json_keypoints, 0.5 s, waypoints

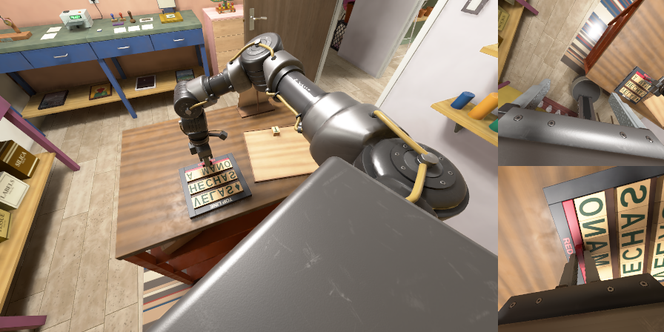R 556 -245 908, 0 0 -100, -94 34 0, 13. L 584 238 1314, 1 0 -100, 0 -100 0, 110. Base. Head -43 53. Camera 89 -51 1491, 45 -41 -79, -68 -73 -1
{"right": {"points": [555.9, -245.3, 1027.5, 571.9, -251.1, 907.6, 540.5, -239.6, 907.5]}, "left": {"points": [583.7, 238.1, 1433.6, 584.6, 172.7, 1313.8, 584.0, 302.7, 1313.4]}, "base": [0.0, 0.0, 0.000], "head": [-0.751, 0.919]}

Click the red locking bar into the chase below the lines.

{"right": {"points": [555.4, -245.9, 1028.6, 579.3, -255.0, 908.7, 531.9, -237.6, 908.6]}, "left": {"points": [582.9, 238.1, 1434.0, 583.9, 172.7, 1314.2, 583.2, 302.7, 1313.7]}, "base": [0.0, -0.3, 0.000]}
